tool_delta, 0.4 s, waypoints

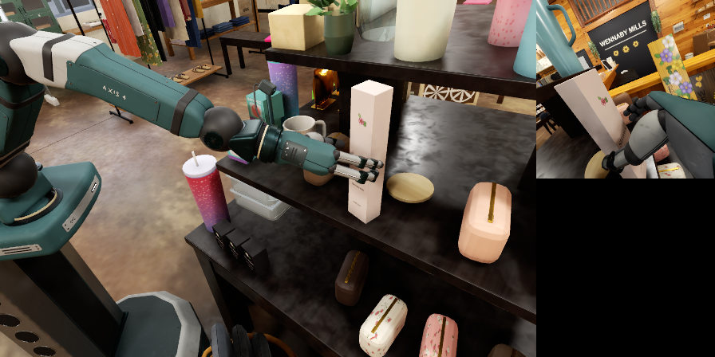R 110 320 466, 80 43 42, 46 0 -89, 78, tips 15 0 125, 21 94 126, 4 93 125. Camera 474, -8 60 80, 99 13 0

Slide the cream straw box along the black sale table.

R502500530502500499494t500500500i500499500m500499500
